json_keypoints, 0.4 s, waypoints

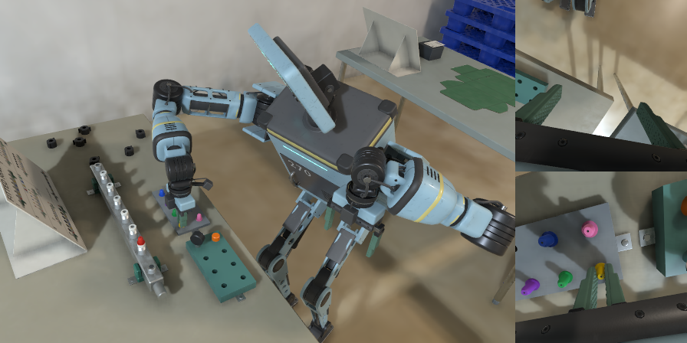R 491 -207 29, -1 0 -100, 27 96 0, 12. L 382 290 257, 0 1 -100, 0 100 1, 110. Base. Camera 1110 589 994, -62 -51 -60, -68 73 8
{"right": {"points": [492.6, -207.7, 149.0, 486.9, -222.7, 29.0, 495.8, -191.6, 29.0]}, "left": {"points": [381.9, 289.8, 376.7, 381.7, 355.4, 257.1, 381.6, 225.4, 256.3]}, "base": [0.0, 0.0, 0.000]}

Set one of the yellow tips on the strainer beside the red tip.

{"right": {"points": [500.9, -209.0, 176.9, 495.6, -222.4, 56.9, 503.6, -194.3, 57.0]}}
